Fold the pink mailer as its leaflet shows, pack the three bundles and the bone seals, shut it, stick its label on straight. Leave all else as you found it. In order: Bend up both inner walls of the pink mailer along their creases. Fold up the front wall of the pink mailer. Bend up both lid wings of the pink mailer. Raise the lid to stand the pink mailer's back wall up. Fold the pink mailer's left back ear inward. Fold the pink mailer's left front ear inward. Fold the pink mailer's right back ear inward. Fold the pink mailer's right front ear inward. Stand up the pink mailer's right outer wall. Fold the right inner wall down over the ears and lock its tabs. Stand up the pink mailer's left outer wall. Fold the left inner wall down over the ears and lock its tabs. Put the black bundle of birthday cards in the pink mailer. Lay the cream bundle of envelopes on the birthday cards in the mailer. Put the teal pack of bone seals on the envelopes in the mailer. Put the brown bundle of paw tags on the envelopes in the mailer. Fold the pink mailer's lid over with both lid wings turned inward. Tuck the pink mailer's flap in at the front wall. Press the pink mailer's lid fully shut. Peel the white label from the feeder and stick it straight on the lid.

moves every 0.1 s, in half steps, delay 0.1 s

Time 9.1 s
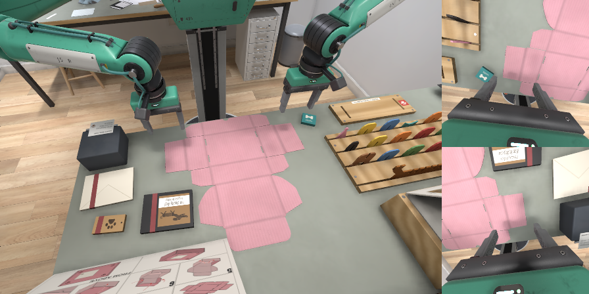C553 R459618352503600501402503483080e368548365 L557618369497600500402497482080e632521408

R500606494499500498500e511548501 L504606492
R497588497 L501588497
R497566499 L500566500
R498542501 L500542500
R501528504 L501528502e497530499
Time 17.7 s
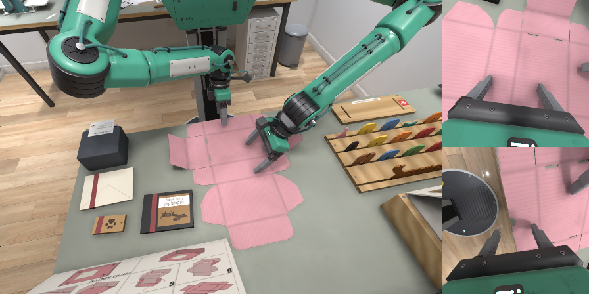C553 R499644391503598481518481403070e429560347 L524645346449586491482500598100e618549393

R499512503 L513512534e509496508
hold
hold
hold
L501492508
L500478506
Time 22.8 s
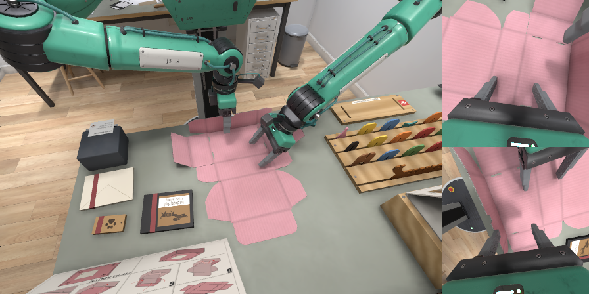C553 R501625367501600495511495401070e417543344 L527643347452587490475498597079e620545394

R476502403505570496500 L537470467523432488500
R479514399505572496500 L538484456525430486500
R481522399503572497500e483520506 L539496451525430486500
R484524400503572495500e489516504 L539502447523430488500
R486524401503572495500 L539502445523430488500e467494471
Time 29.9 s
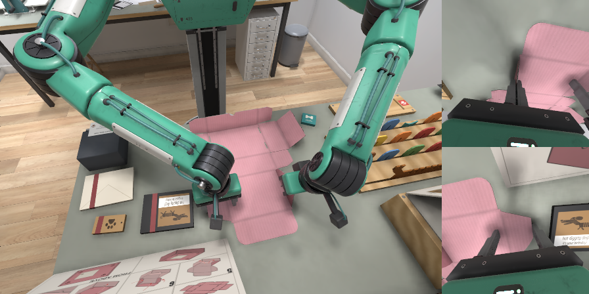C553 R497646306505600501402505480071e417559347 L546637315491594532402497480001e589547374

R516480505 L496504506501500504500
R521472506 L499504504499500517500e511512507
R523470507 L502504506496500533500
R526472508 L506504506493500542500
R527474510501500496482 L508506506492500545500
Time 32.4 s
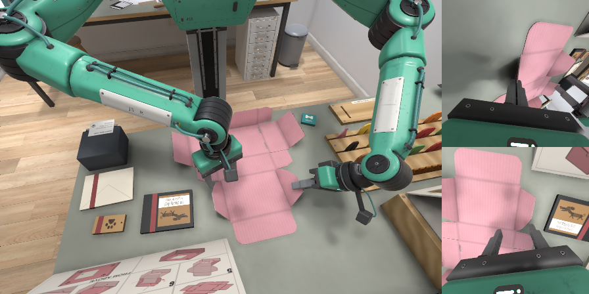C553 R498630322508599493416503445048e409549346 L550639316440577522420442484001e608561387

R517512610480426498462
R519514608480426498500e500498500
R519516608480426498500
R517518604480426498500
R514534599481426500500
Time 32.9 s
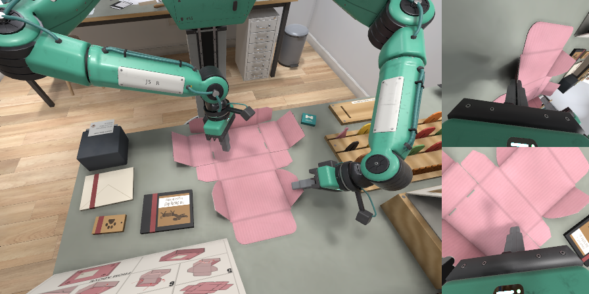C553 R503633347518597483462491408000e406549347 L550639316440577522420443484001e608560387

R510546589483428499500
R507546571485442499500e519522500
R502540552489458497500e513516500
R500530525493478498500e509514501
R497526511498492501500e503514501
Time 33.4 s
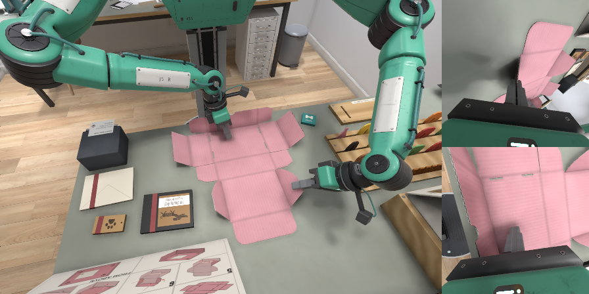C553 R505644368530594482518476405000e410554347 L550639316440577522420443484001e608561387

R497522503e499516503
R497528503503500501500e501520504
Re503518503
R497528503
hold
hold
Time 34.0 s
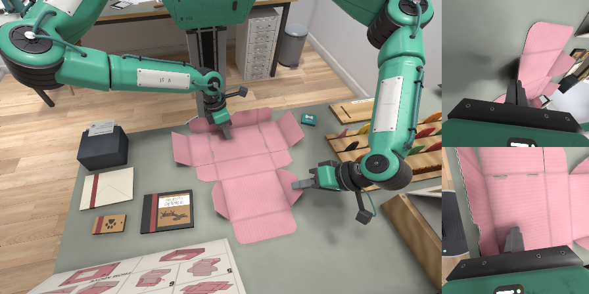C553 R505645368530593481520474405000e410555347 L550639316440577522420443484001e607561386

L498482507493500498500
L497462511484500497500
L496442520477500495500
L495434529473500494500e561446537
L490430539468502494500e564440546
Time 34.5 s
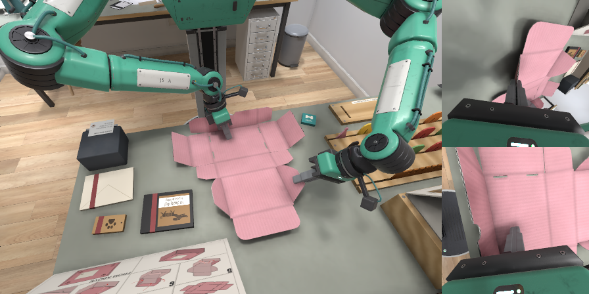C553 R505645368530593481520475405000e411555347 L550634318442581514418443489001e615556391

L489432550466502494500e565444556
L486438559466500494500
L484446566466500494500
L482458573466502494500
L481470578468502494500
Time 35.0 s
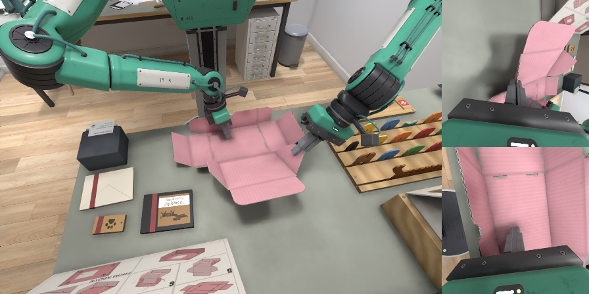C553 R505645368530593481520474406000e411555347 L548616331449584482414450510001e631541406

L481484584468500494500
L481496584468500494500
L481512584468502494500
L481524578468500494500
L483534569466498492500
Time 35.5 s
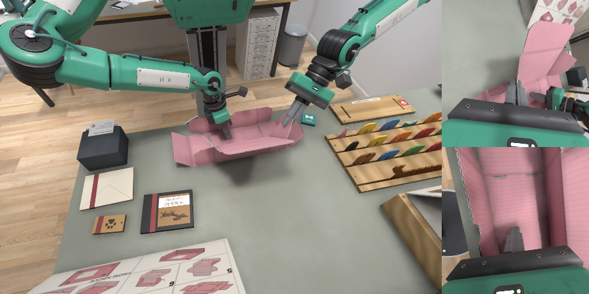C553 R505645368530593481520474406000e411555347 L543612351454577457411461526001e641538421

L486534559461498492500
L489536550462498494500
L491536543466500492500e502570544
L492538534474500492500e500556532
L494542525483500493500e493546517
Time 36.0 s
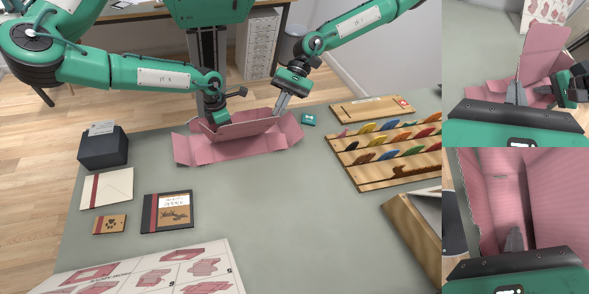C553 R505645368530593481520474406000e411555347 L540618365458561433410476536001e645556435

L496542514492498496500
L501530502501498497500
L503504489508498499500
L506480473510498499500
L510460454510496499500
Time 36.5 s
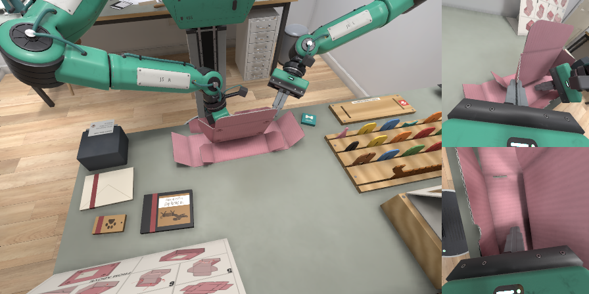C553 R505645368530593481520474406000e411555347 L540620367458559431410479538001e645561439

R497526503 L513452437513496500500
R497514503 L515464419522498503500e492434444
R496502501506502500540 L517478412527498504500e484428434
R485498492520500491540 L513490437520498502500
R472498486534498482540 L506502475
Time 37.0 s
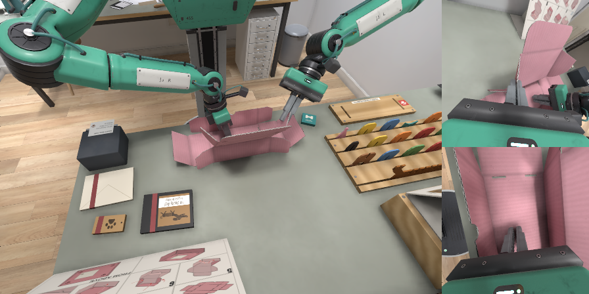C553 R506644367531594483520476405017e410555347 L543610350456569442411469533001e644546428

R461502483539498479536
R464504480537498477500e439468514 L501502504499498496529
R477508482525500486500e469482508 L504498505
R492514488e494498502 L512490511501502496540
R500522500 L531476530499512492540
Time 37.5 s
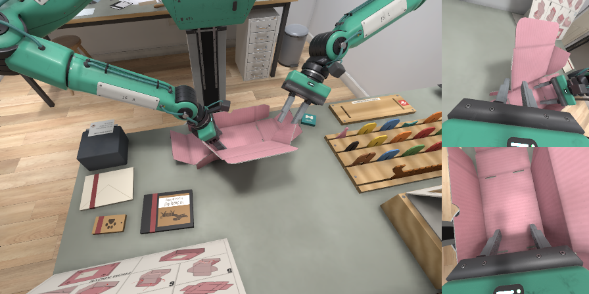C553 R499644363546588510520500402064e395548350 L544610349456569443410469532037e643544426

R498528501498500501500 L550470543498524488540
R498530501 L555484539497536484540
L552504523498546482525
L547518514498550482500
L535526505498554480500
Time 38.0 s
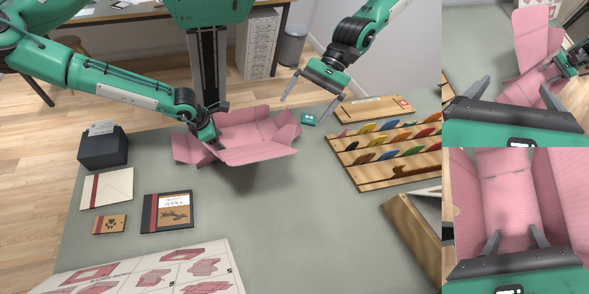C553 R499644363547588511521501402064e395548350 L555607357451574453418479553110e647531437

L522536503496558476500e492508477
L503550497496564474500
L484566489495572472500
L469576483495566472500
L463586483498552475500e448520393
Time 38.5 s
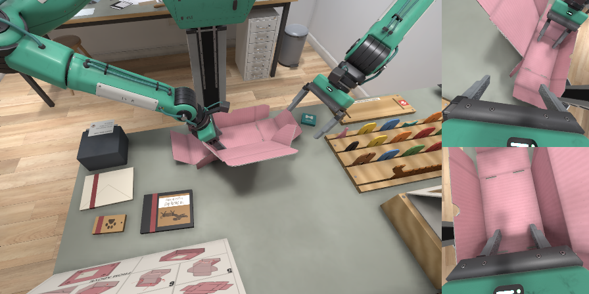C553 R499644363547588511521501402064e395548350 L558620356449584482461496592110e644532429

L464592487500532481500e450522405
L468592492502514487500
L475570495499502492500
L487534500499500496500
L497508499
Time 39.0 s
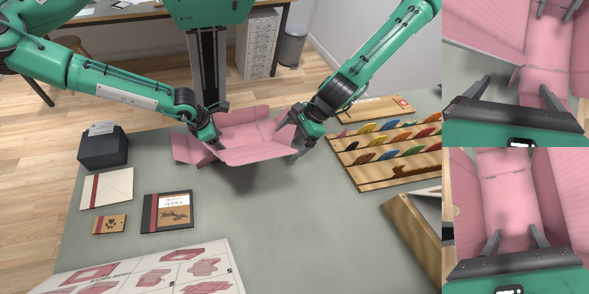C553 R499644363547588511521501402064e395548350 L550641354458590492480500598110e633538408

hold
hold
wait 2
L499500498
L501500497
hold
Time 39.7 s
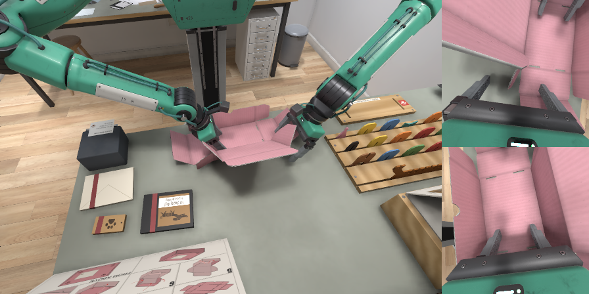C553 R499644363547588511521501402064e395548350 L550641353458590491480500598110e632539407

L500500500
hold
L497500505500500500494
L490500528e509514514
L485500551500500500493e516514524
L484500560e516510524
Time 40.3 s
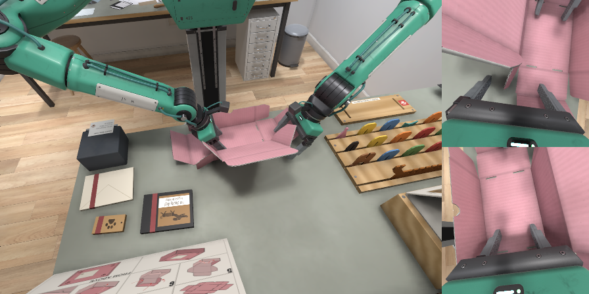C553 R499644363547588511521501402064e395548350 L549641357458590491480500598097e633540408

L482498554500500500488
L474500536
L460502519502500499497
L439500501
L425500491500500500510
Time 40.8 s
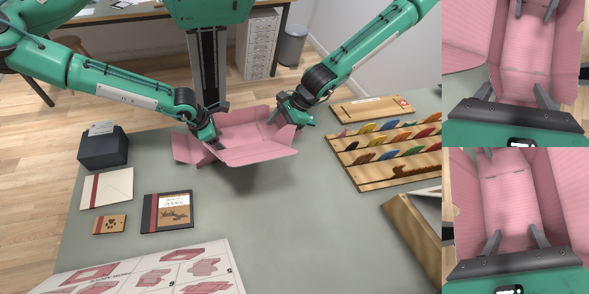C553 R499644363547588511521501402064e395548350 L542642367459591492480500598083e634542410

L421500484e450510438
L430498485e458510451
L480496504499506504491e493498492
R497500499500500500500 L525502500499498498500e513496515
hold
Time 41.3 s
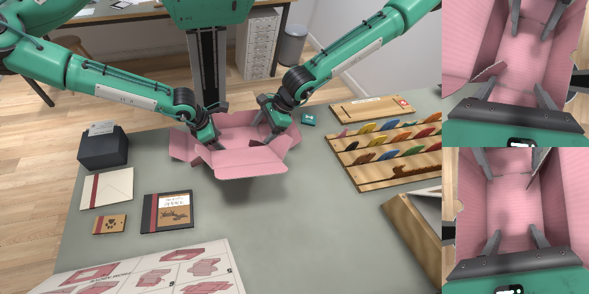C553 R499644363546588511521501402063e395548350 L530641364459591491479500598085e626544400

hold
hold
hold
hold
R498514501 L543500522501514502503
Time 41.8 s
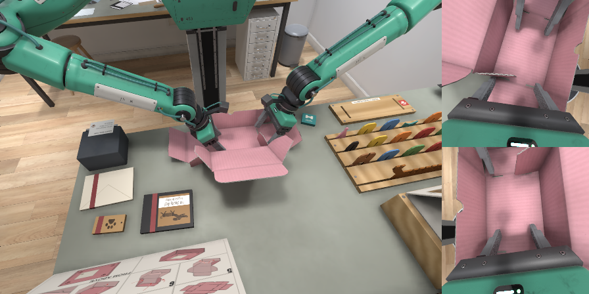C553 R498644363546588511521501402063e394548350 L533642364460591490477500597085e628543402

R498526501 L583498540501528502519
R498528501 L590498550499522503500e560498587
L568500553501508502505e551512584
R498528501 L534502565e538516570
R498528501 L500504571e519508538
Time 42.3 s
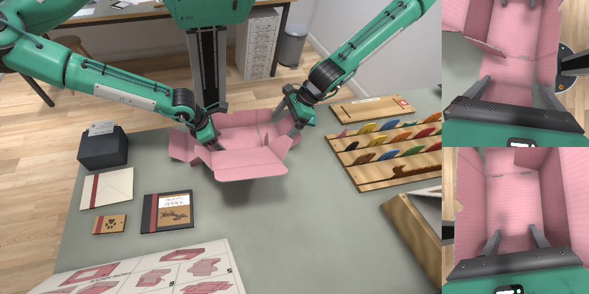C553 R498644363547588511521501402063e394548350 L549641373458590495490501599109e639542417

L467500540e496510495
L451500497500502500494
L471500451
L501498420500500500481
L497498427
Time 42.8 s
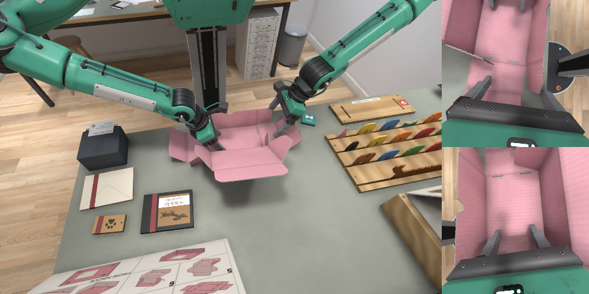C553 R498644363547588511521501402063e394548350 L544641376458591496491500600094e638545417

L474500454500500500495
L446500476e463504447
L430498485500500500503e455506441
L421498490e453508442
L424500493500498500506
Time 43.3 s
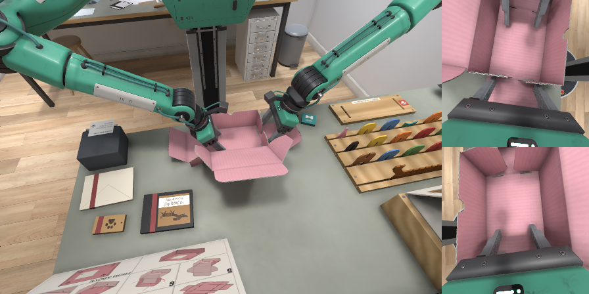C553 R498644363547588511521501402063e394548350 L534641366458591496491500600083e630545405

L441500494
L461500496
L480500498
L492500501
hold
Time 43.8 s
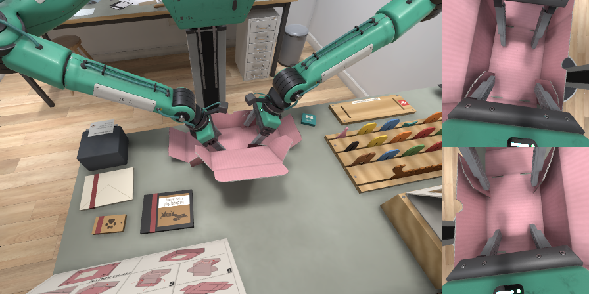C553 R498644363547588511521501402063e394548350 L522641365458591496490500599089e622547396

L498494501500500500490
L497472499500500494490
L496448499501500489490
L493442498502500487487e482452478
L492456501502502487490
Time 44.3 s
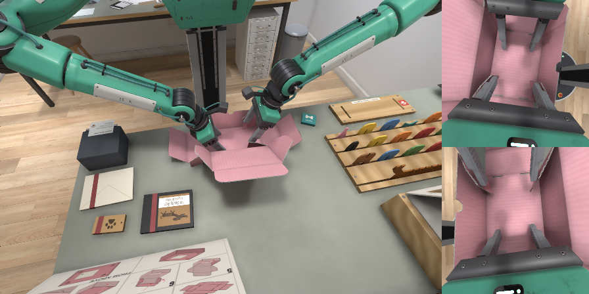C553 R498644363547588511521501402063e394548350 L522634365463593496490500599069e621544395

R498528501499502503500 L492496503502502487500
L493536504503500489495
L497566505
L504578505
L512574511
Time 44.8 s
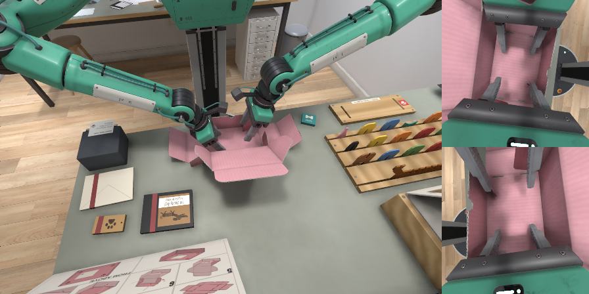C553 R498644363547587511521501402063e394548350 L519636364469595498490499599062e615541389

L512580511
L512580511
L514576510e488538496
L514570510e491532497
R504502499500500500500 L504500499500500500500e503500501
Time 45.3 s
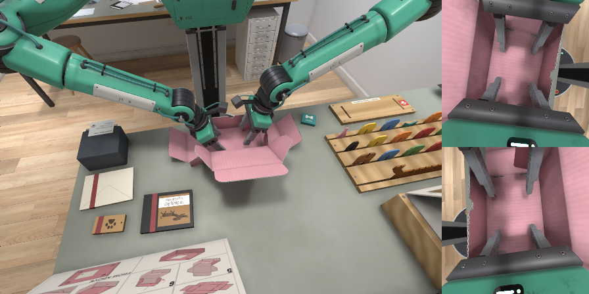C553 R498644363547587511521501402063e394548350 L518640364469595501489495599063e614545388

hold
R501502497
L499496504
hold
hold
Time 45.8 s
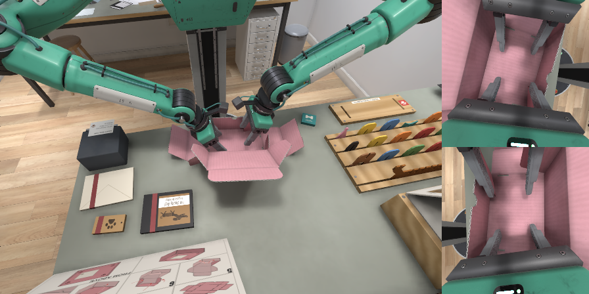C553 R499644362548587512521501402063e394548350 L519640364469595502488494599064e614545388

hold
R499516503 L508464493494510500492
R499526503 L517430488489520499500
R493532504 L518416490489522499500
L516422497494520500500
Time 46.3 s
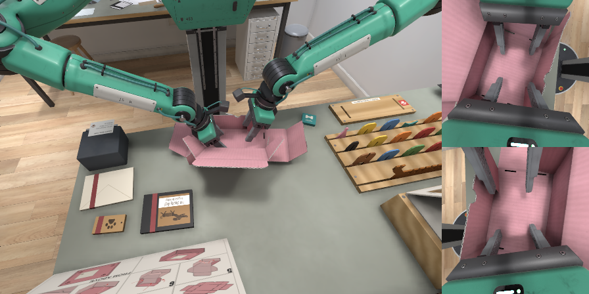C553 R501642362550586511520501402062e394548350 L520634363470595497496501600056e616541389

L515440499
L511458501
R500500500500500500500 L498506501502500499500
hold
hold
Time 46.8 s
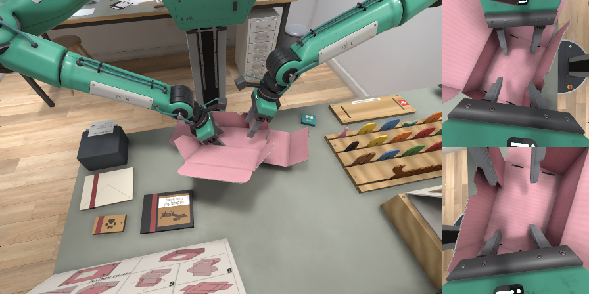C553 R501640362553584510519499402063e391548351 L521630362469595491501509600056e618538391

L502496506
hold
hold
hold
R503492501
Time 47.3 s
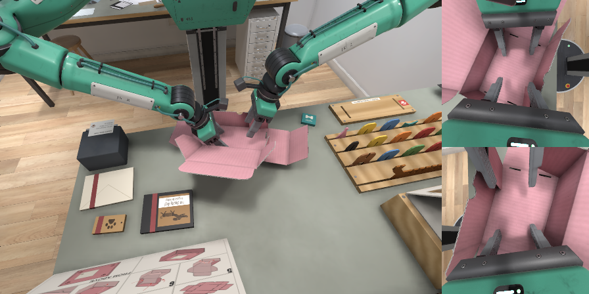C553 R501640362552585511520500402063e392548351 L521629362470595494501507600056e618538391

R509484503501504502500
R520484504499526504500
R529494505501548508500
R533498504501562508500
R530498503499560509500
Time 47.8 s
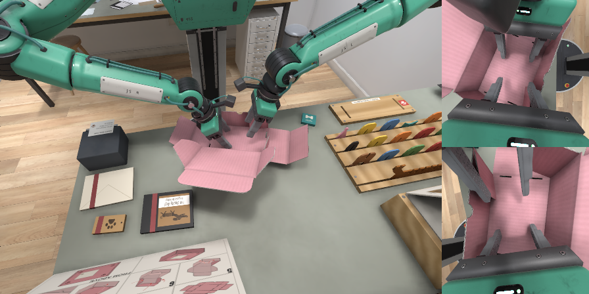C553 R505638362550587502503501400063e394551351 L521629362470595494501506600056e618538391

R520508502499540504500
R507520502
R498526501
R496528501
R496530501499500503500
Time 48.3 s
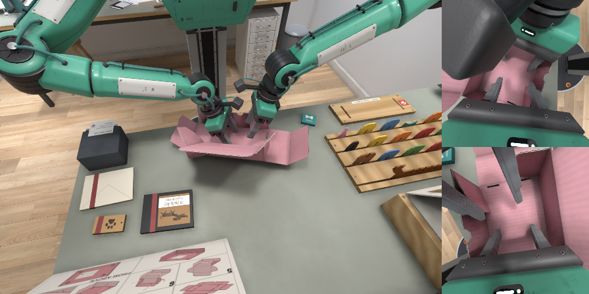C553 R509640362546588489474501403063e398562352 L521630362471595494502507600056e617538391

R496536501
R496540501
R496544501e513520502
R496546499 L490478501
R496548499 L486470502504498501500
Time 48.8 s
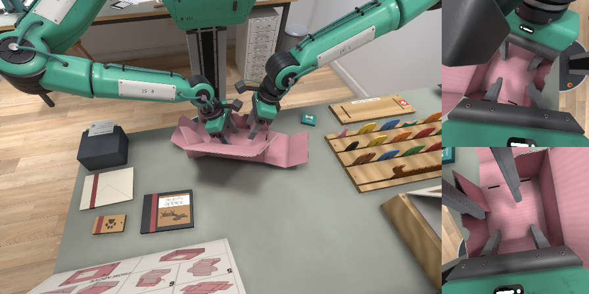C553 R509641362547588490475503403063e398562352 L522632362471595493502508600056e618539391

L484464503
L480460504
L478460503
L478460503
L487464504
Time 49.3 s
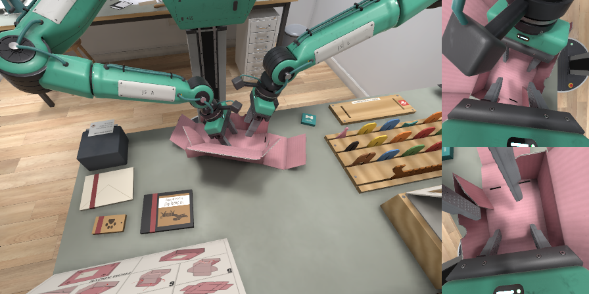C553 R508643363546588491475503403063e398562352 L520629362471595491502510599056e617538390

L497484503
L500488500
L500490500
L501494502
hold
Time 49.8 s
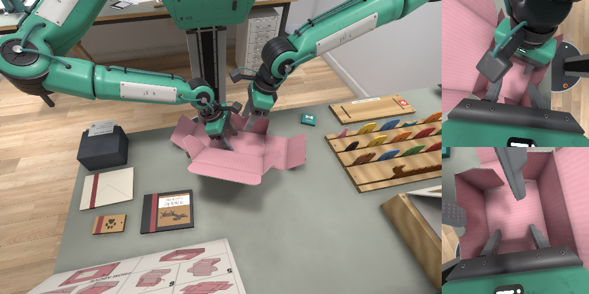C553 R509644362546588489475501403063e399563352 L518623363470595494501506600056e616535390

hold
hold
hold
R498506501 L513518489506518498508
R493488504 L525538479509536497500
R470486516 L526560477509536497500e485526488
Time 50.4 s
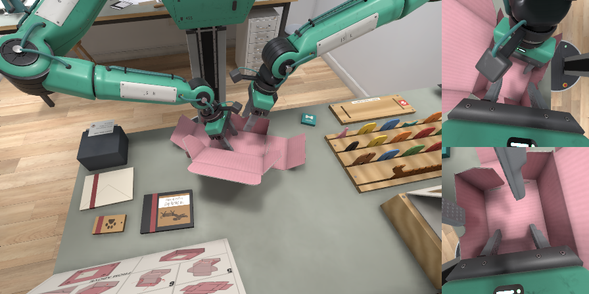C553 R509644362546588489475501403063e399563352 L519624362471596497506505600064e616535390

R448492528 L520568483508526497500e478536484
R454508526 L510570492504516499500e484540489
R477518514 L505564496
R495522504 L504552499
R499522503 L502536499
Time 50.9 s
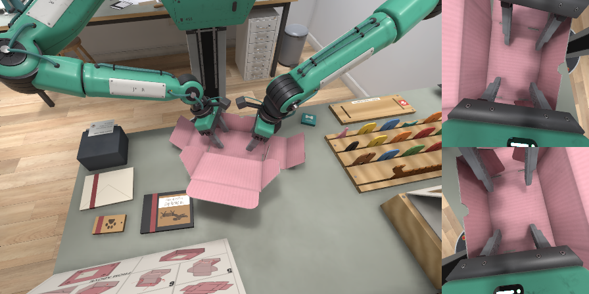C553 R501644366545588488474501403063e391564355 L523641358473596509527499596064e613544387

R499522503 L500522500
L501516502500498500500
R497522499499494503500 L501512504500494500500
R497522497499488503500 L502512506500486500500
R493522492499480504500e511476488 L503512509502478499500
